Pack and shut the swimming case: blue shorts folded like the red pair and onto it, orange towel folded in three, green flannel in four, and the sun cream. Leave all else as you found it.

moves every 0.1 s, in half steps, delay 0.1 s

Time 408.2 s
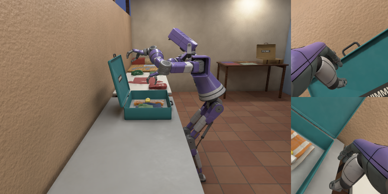C516 R515625819483598501402483502062t515508624i521585625m504586625r487587621e606563861 L464545724430572502572570499032t515477624i521430625m504429625r487430622e537559655

L464444529500500513500t501494499i500504499e488476539
L461440530501500516500t500500501i500501500r500501500
L459452529500500513500t500497500i500502500
L457462528500500513500t500502500i500498500
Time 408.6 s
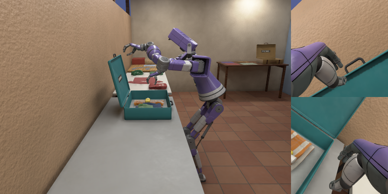C516 R515625819483598501402483502062t515508624i521585625m504586625r487587621e606563861 L456533731424565501565576499026t515473624i521433625m504431625r487431622e534552664

L455466524501500512500t500501500i500499500m500501500
L455474518501500507500r500501500
L454480513501500507500i500501500
L455486509501502507500
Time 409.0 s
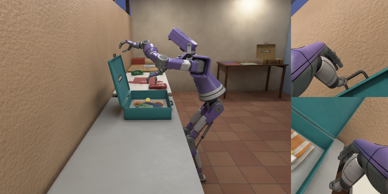C516 R515625819483598501402483502062t515508624i521585625m504586625r487587621e606563861 L446526735420560501560580499027t515474624i521432625m504432625r487431622e532550673

L471492504500502504500
hold
hold
hold
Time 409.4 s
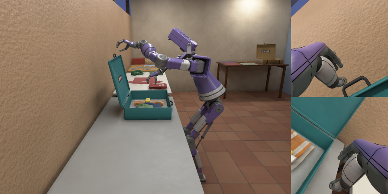C516 R515625819483598500402483502062t515508624i521585625m504586625r487587621e606563861 L441525736418558502558582499027t515474624i521433625m504432625r487432622e531549677

L488506505499498488500t500499500i500501500m500501500r500501500
L477508511500498478500t500495499i500502500r500502500
L476508513500500473500t500498500i500501500m500502500e502466541
L477510511500502473500t500494499i500502500r500502500
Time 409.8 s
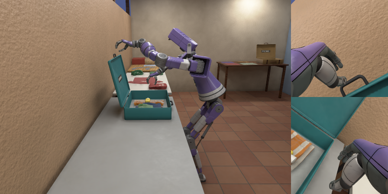C516 R515625819483598501402483502062t515508624i521585625m504586625r487587621e606563861 L438526738425566501566575499023t515472624i521434625m504433625r487433622e531547681

L481508506500500473500t501486496i500507498m500504499
L481510506500500473500t500499500i500501500m500501500
L482514505500500482500t501492498i500505499m500503499
L483518503500500491500t499507502i500498501m500500501r500501500
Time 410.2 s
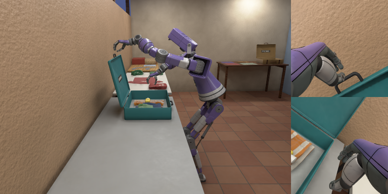C516 R515625819483598501402483502062t515508624i521585625m504586625r487587621e606563861 L434529739439579501579561498013t516464623i521438624m504436625r487435622e533540692

L482520500500500496500t500501500i500499500m500501500
L485520499499500497500t499507502i500497501m500499501
L487520500499500497500
L488516501i500500501m500500501
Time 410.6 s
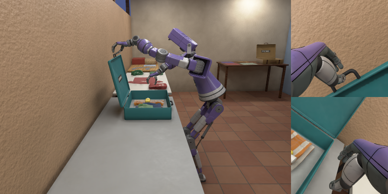C516 R515625819483598500402483502062t515508624i521585625m504586625r487587621e606563861 L431533739442582501582558498017t515468624i521436625m504436625r487436622e534540697

L489514499m500501500e503494504
L489512499t500499500r500501500
L490510497t500499500
L493512501
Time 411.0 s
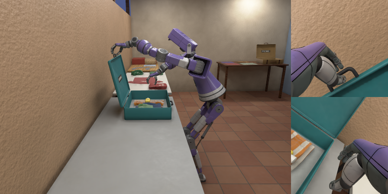C516 R515625819483598500402483502062t515508624i521585625m504586625r487587621e606563861 L428536739443582501582557498018t515469624i521437626m504437626r487436622e534539699

L496510500
L497504501t500501500
hold
hold
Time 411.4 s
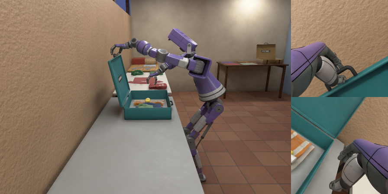C516 R515625819483598500402483502062t515508624i521585625m504586625r487587621e606563861 L427538739443582501582557498017t515469624i521437626m504437626r487436622e534540700

Lt500497500i500504500m500503500r500504500
Lt500498500i500502500m500501500
Lt501492498i500505498m500503499
Lt500497500i500502500m500503500
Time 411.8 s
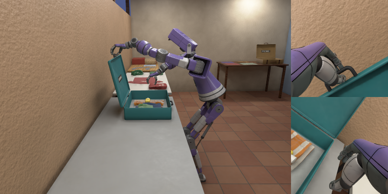C516 R515625819483598500402483502062t515508624i521585625m504586625r487587621e606563861 L427538739443582501582557498014t515468624i521439626m504438625r487440622e534540700

Lt500496499i500504499m500502499
Lt501491497i500506498m500503499r500505500
hold
Lt501488496i500505498m500502499
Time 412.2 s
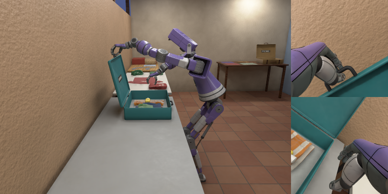C516 R515625819483598500402483502062t515508624i521585625m504586625r487587621e606563861 L427538739443582501582557498004t515463623i521446624m504442624r487443622e534540700

hold
Lt501488496i500504499m500502499r500501500
hold
Lt502488496
Lt502487496m500501500r500502500
Li499504499m500501500
Lm500501500
Lt501486495i499505499m500502500r501504498
hold
Lt502486495i500505498
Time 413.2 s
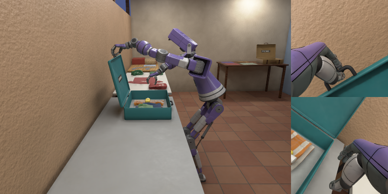C516 R515625819483598500402483502062t515508624i521585625m504586625r487587621e606563861 L427538739443582501582557498000t515462623i520448624m504446623r487447622e534540700

Lr500502499
L501496498
L507494499
L516492499t502486495i500505498
L521492499501500503500i500506498m500501500
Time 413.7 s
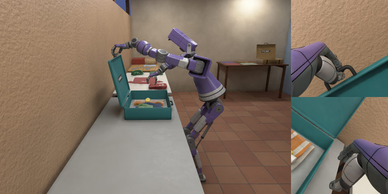C516 R515625819483599500402483502062t515508624i521585625m504586625r487587621e606563861 L428538739443582501582557498000t515461623i521448624m504446623r487446622e534540698

L522492500
L522492500e502496470
L522490500
L522490500501500503500
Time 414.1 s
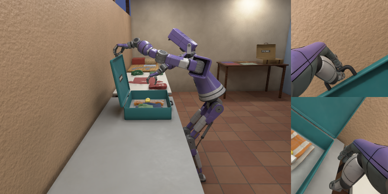C516 R515625819483598500402483502062t515508624i521585625m504586625r487587621e606563861 L433537739442581501581558498000t516461623i521448624m504447624r487446622e533541691

L522492500
L522494500
L524494501
L529494501499498502500
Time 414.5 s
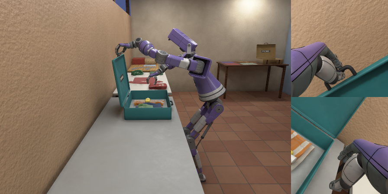C516 R515625819483599500402483502062t515508624i521585625m504586625r487587621e606563861 L436536739440580502580560498000t516461623i521448624m504447624r487446622e532541686

L533494501
L536494500499500502500i499506497
L536494500501500503500
L538496501501500503500
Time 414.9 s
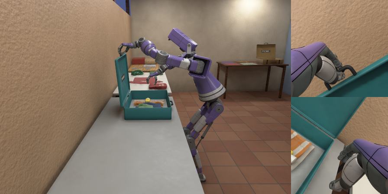C516 R515625819483599500402483502062t515508624i521585625m504586625r487587621e606563861 L443536739439579501579561498000t515461623i521448624m504447624r487446622e533542681

L538496501
L540496500499500502500e505494476
L543498499t502486495
L547500501501500503500
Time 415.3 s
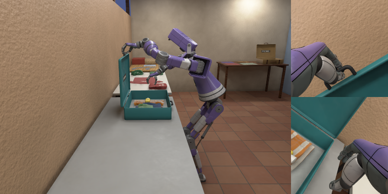C516 R515625819483598500402483502062t515508624i521585625m504586625r487587621e606563861 L452535739437578501578563498000t515461623i520448624m504447624r487446622e533542676

L549502500501500503500
L551502501499500502500t502486495i500507497m500501499
L551502501499500502500
L549504500500500504500i500508497e505498480
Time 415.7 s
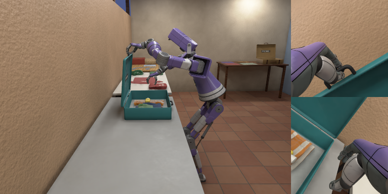C516 R515625819483599500402483502062t515508624i521585625m504586625r487587621e606563861 L462536738435576501576565498000t515460623i521448624m504447623r487446622e534543670

L551504501e505494485
L548504501499500502500e504498488
L547506501499500502500e502502492
L546508502501500503500m500501500e502502492
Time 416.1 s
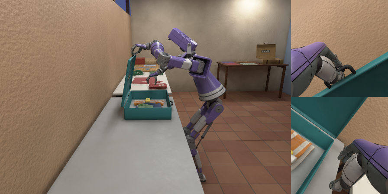C516 R515625819483599500401483502062t515508624i521585625m504586625r487587621e606563861 L472537738433574502574567498000t515460623i521449624m504447623r487447622e535543666

L544508502501500503500e503498495
L544510502499500502500e504496493
L544510502499500502500i499508497r500501500
L544510502499500502500t503487495
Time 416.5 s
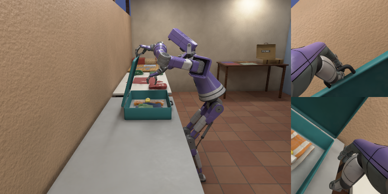C516 R515625819483599500402483502062t515508624i521585625m504586625r487587621e606563861 L482540738431573502573569498000t515460623i521449624m504448623r487447622e535544664

L541512502499500502500
L526506502r500502499
L508500502500498500500i499509496
L501498503
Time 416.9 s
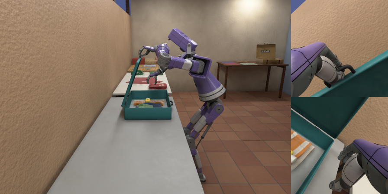C516 R515625819483598500402483502062t515508624i521585625m504586625r487587621e606563861 L488542738430571502571570498000t515460623i521449624m504448623r487447622e535544663

L501498503500500500500
hold
hold
L498498504 B498500500
